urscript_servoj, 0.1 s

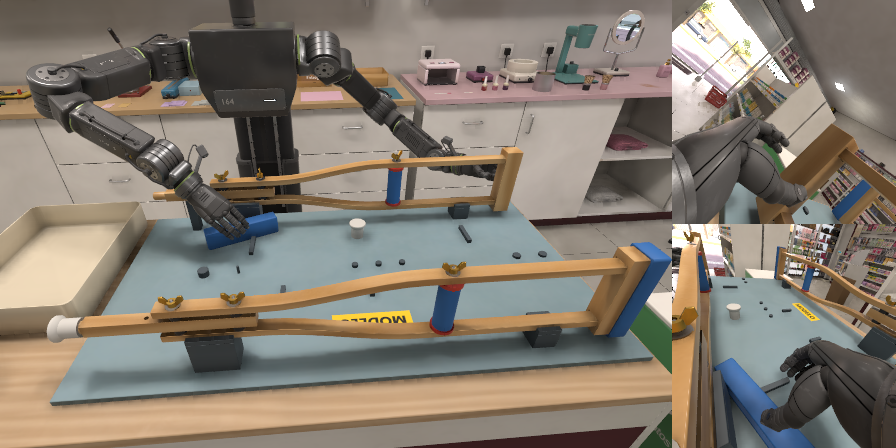R joints 88 39 -111 102 100 -29 22, 466 -19 82, -37 30 -88, 73 67 -8, 53, tips 13 7 105, 18 72 105, 3 73 105, -10 73 102, -23 74 92. L joints 139 144 -145 90 70 25 68, 334 654 109, 100 1 7, 1 -99 -13, 52, tips 12 -7 105, 20 -72 106, 5 -72 105, -8 -34 55, -18 -33 50. Torso joints 789. Base. Camera 1203 166 551, -83 5 -55, 7 100 -1
servoj([1.5350, 0.6725, -1.9390, 1.7865, 1.7415, -0.4981, 0.3787]) # right
rq_move(87) # right
set_thumb([0.013, 0.007, 0.105]) # right
set_index([0.018, 0.072, 0.105]) # right
set_middle([0.003, 0.073, 0.105]) # right
set_ring([-0.010, 0.073, 0.102]) # right
set_little([-0.023, 0.074, 0.092]) # right
servoj([2.4250, 2.5126, -2.5251, 1.5685, 1.2196, 0.4391, 1.1844]) # left
rq_move(91) # left
set_thumb([0.012, -0.007, 0.105]) # left
set_index([0.020, -0.072, 0.106]) # left
set_middle([0.005, -0.072, 0.105]) # left
set_ring([-0.008, -0.034, 0.055]) # left
set_little([-0.018, -0.033, 0.050]) # left
set_torso([0.789])
set_base([0.000, 0.000, 0.0000])

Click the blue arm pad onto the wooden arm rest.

servoj([1.6070, 0.7805, -2.0445, 1.9334, 1.3511, -0.3713, 0.8761]) # right
rq_move(83) # right
set_thumb([0.013, 0.006, 0.105]) # right
set_index([0.018, 0.073, 0.105]) # right
set_middle([0.003, 0.074, 0.105]) # right
servoj([2.4239, 2.5169, -2.5158, 1.5781, 1.2254, 0.4284, 1.1750]) # left
set_thumb([0.013, -0.007, 0.105]) # left
set_index([0.021, -0.073, 0.106]) # left
set_middle([0.005, -0.071, 0.105]) # left
set_ring([-0.008, -0.034, 0.054]) # left
set_torso([0.787])
set_base([0.000, 0.000, -0.0002])
